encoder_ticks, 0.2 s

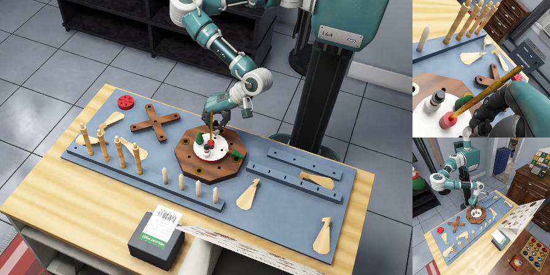R joints 91 53 -108 121 58 -106 143, 455 -253 918, 1 -3 -100, 27 -96 3, 6, tips 15 34 124, 24 53 125, 7 58 126, -10 43 56, -22 42 50. Torso joints 701. Base. Camera 1282 65 1948, -58 -25 -78, -40 92 1
3081,2656,815,3427,2703,839,3673,6,15,34,124,24,53,125,7,58,126,-10,43,56,-22,42,50,701,0,0,2048

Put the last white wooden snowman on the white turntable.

3078,2655,814,3425,2701,840,3673,0,15,48,120,23,50,124,6,49,122,-10,42,56,-21,42,50,701,0,0,2048
